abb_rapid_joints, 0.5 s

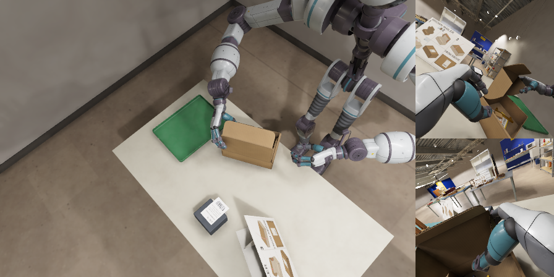R joints 33 58 -35 110 84 -31 38, 633 -176 974, -4 83 -56, 100 4 -2, 100, tips 21 -3 153, 30 118 154, 6 118 155. L joints -6 46 -23 130 6 -12 92, 451 79 934, 25 -89 -38, -97 -20 -16, 34, tips 21 -31 153, 30 -86 155, 6 -85 154. Torso joints 539. Base. Camera 1093 351 2291, -25 -41 -88, -74 67 -10
T_ROB_R: MoveAbsJ [33.0,57.6,-35.0,109.7,84.4,-31.0,38.0], vmax, fine, tool0;
T_ROB_R: g_MoveTo 100.1;
T_ROB_R: Set_thumb [21.1,-2.6,153.3];
T_ROB_R: Set_index [30.1,118.2,154.5];
T_ROB_R: Set_middle [6.0,117.8,154.9];
T_ROB_L: MoveAbsJ [-5.8,45.6,-23.1,130.0,6.4,-12.4,92.3], vmax, fine, tool0;
T_ROB_L: g_MoveTo 34.3;
T_ROB_L: Set_thumb [21.4,-30.6,153.2];
T_ROB_L: Set_index [29.7,-85.6,154.7];
T_ROB_L: Set_middle [5.9,-84.9,154.5];
Set_torso [539.4];
Set_base [0.0,0.0,0.0];

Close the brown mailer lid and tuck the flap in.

T_ROB_R: MoveAbsJ [32.2,58.2,-34.9,110.3,84.6,-30.6,38.0], vmax, fine, tool0;
T_ROB_R: g_MoveTo 100.2;
T_ROB_R: Set_thumb [21.5,-2.2,153.3];
T_ROB_R: Set_index [30.1,118.4,154.4];
T_ROB_R: Set_middle [6.1,117.6,154.9];
T_ROB_L: MoveAbsJ [-5.2,24.7,-37.1,136.8,-19.0,-43.6,94.0], vmax, fine, tool0;
T_ROB_L: g_MoveTo 34.6;
T_ROB_L: Set_thumb [21.5,-30.1,153.0];
Set_base [-0.1,0.0,0.0];
